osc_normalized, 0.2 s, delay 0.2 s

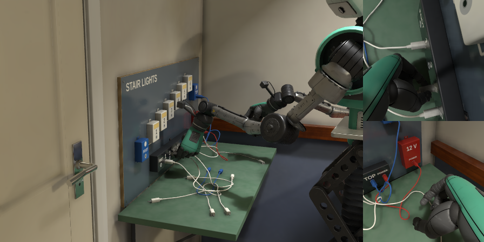R 454 -143 959, 43 41 -80, 70 -71 1, 14, tips 15 27 124, 16 68 125, 6 43 74, -10 40 66, -22 39 60. L 630 123 882, 65 -34 -68, 19 -79 58, 0, tips 14 -38 124, 16 -59 125, 7 -45 63, -11 -43 56, -22 -42 51. Base. Camera -158 1525 1389, 47 -85 -23, -87 -48 1

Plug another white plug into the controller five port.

[0.000, 0.000, 0.000, 0.000, 0.000, 0.000, 0.71, 0.000, 0.000, 0.000, 0.000, 0.000, 0.000, 0.000, 0.000, 0.000, 0.000, 0.000, 0.000, 0.000, 0.000, 0.000, 0.001, 0.007, -0.007, 0.000, 0.000, 0.000, 1.00, 0.000, 0.000, 0.000, 0.000, 0.000, 0.000, 0.000, 0.000, 0.000, 0.000, 0.000, 0.000, 0.000, 0.000, 0.000, 0.000, 0.000, 0.000]
